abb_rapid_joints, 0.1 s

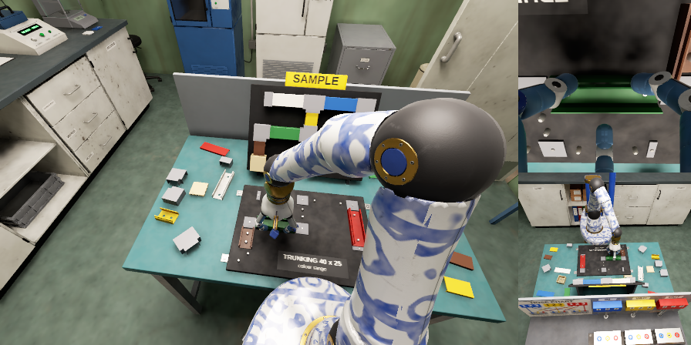R joints -4 17 26 129 -16 35 -17, 372 152 913, 3 -2 -100, 52 85 0, 59, tips 0 -36 147, 31 18 147, -35 20 147. Torso joints 531. Base. Camera 18 161 1553, 65 8 -76, 12 -99 0
MoveAbsJ [-4.0,16.9,25.7,129.3,-15.9,35.4,-17.0], vmax, fine, tool0;
g_MoveTo 58.6;
Set_thumb [0.0,-35.9,146.6];
Set_index [31.1,17.6,146.8];
Set_middle [-34.9,19.9,147.2];
Set_torso [531.3];
Set_base [0.0,0.0,0.0];

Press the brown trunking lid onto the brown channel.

MoveAbsJ [-1.2,13.9,24.5,128.7,-12.7,39.0,-16.2], vmax, fine, tool0;
g_MoveTo 65.3;
Set_thumb [0.0,-40.1,146.6];
Set_index [34.7,19.9,146.7];
Set_middle [-36.7,21.3,147.2];
